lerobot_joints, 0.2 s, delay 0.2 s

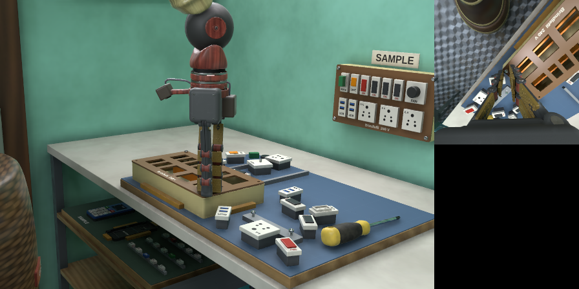R joints -3 5 37 104 0 32 26, 500 22 84, 1 0 -100, 40 92 0, 15. Torso joints 218. Camera 304 -818 380, 24 94 -25, 97 -24 2
{"j1.pos": -2.6, "j2.pos": 5.4, "j3.pos": 37.5, "j4.pos": 104.0, "j5.pos": 0.0, "j6.pos": 32.5, "j7.pos": 26.2, "grip.pos": 11, "t1.pos": 217.5}

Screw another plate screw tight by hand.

{"j1.pos": -3.2, "j2.pos": 5.2, "j3.pos": 37.6, "j4.pos": 104.0, "j5.pos": 0.2, "j6.pos": 32.4, "j7.pos": -30.5, "grip.pos": 11, "t1.pos": 217.5}
